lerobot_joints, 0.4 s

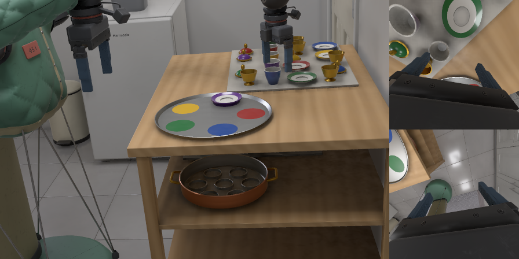R joints 106 82 -82 130 -73 107 -129, 513 -431 243, 0 0 -100, 0 -100 0, 110. L joints 110 32 -116 90 107 -75 89, 856 130 85, 0 0 -100, 59 -81 0, 110. Torso joints 577. Base. Camera 973 -1500 594, -22 89 -40, 98 19 -9
{"right_j1.pos": 106.0, "right_j2.pos": 82.2, "right_j3.pos": -81.9, "right_j4.pos": 130.2, "right_j5.pos": -72.9, "right_j6.pos": 106.6, "right_j7.pos": -129.3, "right_grip.pos": 100, "left_j1.pos": 110.0, "left_j2.pos": 31.7, "left_j3.pos": -115.9, "left_j4.pos": 90.4, "left_j5.pos": 107.4, "left_j6.pos": -75.0, "left_j7.pos": 88.6, "left_grip.pos": 100, "t1.pos": 577.3, "forward.pos": 0.0, "left.pos": 0.0, "turn_left.pos": 0.0}

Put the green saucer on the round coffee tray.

{"right_j1.pos": 106.1, "right_j2.pos": 82.2, "right_j3.pos": -81.8, "right_j4.pos": 130.2, "right_j5.pos": -72.8, "right_j6.pos": 106.7, "right_j7.pos": -129.4, "right_grip.pos": 100, "left_j1.pos": 105.7, "left_j2.pos": 31.4, "left_j3.pos": -114.6, "left_j4.pos": 79.9, "left_j5.pos": 106.4, "left_j6.pos": -76.8, "left_j7.pos": 68.8, "left_grip.pos": 100, "t1.pos": 576.6, "forward.pos": 0.0, "left.pos": 0.0, "turn_left.pos": 0.0}
